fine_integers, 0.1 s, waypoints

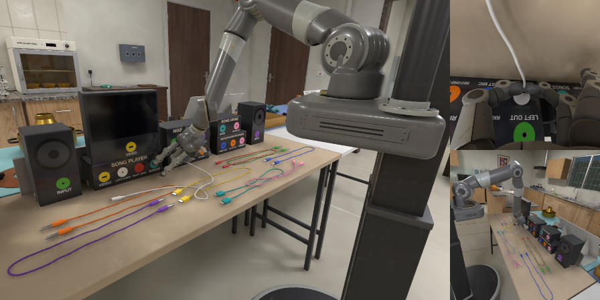R 646 -48 37, 50 -4 -87, 16 99 5, 0, tips 0 -14 157, 30 111 167, 0 8 159, -30 112 167. Base. Camera -7 718 437, 47 -82 -32, -86 -51 4
64595,-4805,3698,2321,26079,13,0,0,-1369,15654,3034,11150,16726,0,847,15869,-3034,11201,16727,0,0,0

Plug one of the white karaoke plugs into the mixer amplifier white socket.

65055,-5021,3789,2351,26051,-21,0,0,643,14281,3034,10063,17386,0,-2217,13387,-3034,10401,17227,0,0,0
